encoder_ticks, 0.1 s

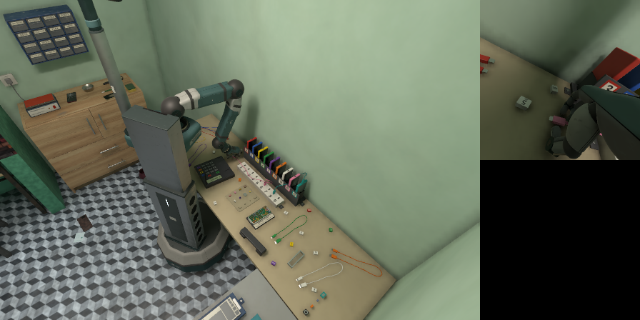R joints 38 82 123 -63 13, 345 -194 1, 10 9 -99, 66 -75 0, 16, tips 17 25 107, 18 68 108, 7 43 74. Torso joints 806. Base. Camera -754 -691 1249, 64 26 -73, 39 -92 1
2481,2977,3453,1334,2197,16,17,25,107,18,68,108,7,43,74,806,0,0,2048

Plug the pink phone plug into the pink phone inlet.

2485,2958,3472,1334,2199,16,17,25,107,17,68,108,7,44,74,806,0,0,2048
